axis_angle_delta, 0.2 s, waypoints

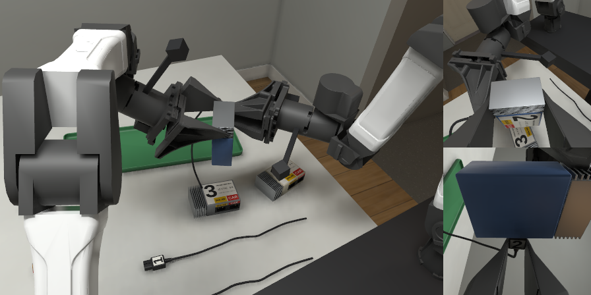R 428 -90 226, 78 63 -1, -2 4 100, 21. L 380 -44 267, -40 -77 -49, -84 53 -14, 60. Camera -41 231 667, 61 -41 -68, -50 -86 7

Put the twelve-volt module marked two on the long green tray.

right position: -0.2 0.0 0.0; rotation: -0.12 -0.45 -0.89 4.2; gripper: 1.1
left position: 0.0 0.0 0.0; rotation: 0.95 0.32 0.01 0.3; gripper: 5.0
